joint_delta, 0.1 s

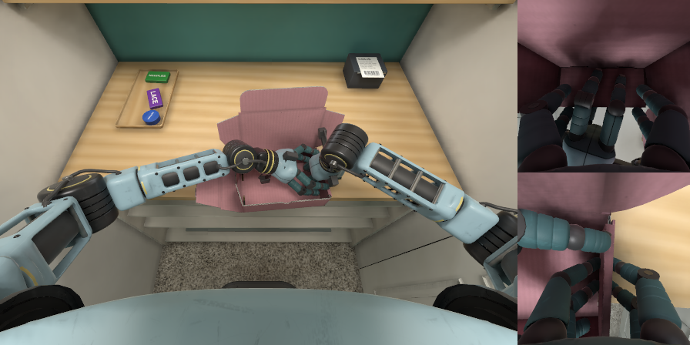R joints 31 43 -53 118 -144 92 -42, 437 -173 27, 27 -5 -96, 13 -99 8, 3, tips 18 -9 130, 19 10 130, -19 8 130, -19 -12 129. L joints 48 21 -80 90 -92 27 48, 428 -152 60, 8 -88 -46, 100 9 0, 88, tips 19 52 131, 19 -52 132, -19 -52 131, -19 51 131. Torso joints 761. Base. Head 0 60. Camera 120 -1 585, 50 0 -86, 0 -100 0

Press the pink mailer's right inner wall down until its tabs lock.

R501499500500501500499497t500517491i500472484m500475484r500523488 L495493499485507501486499t500500500i500500500m500504500r500498501 B500500500
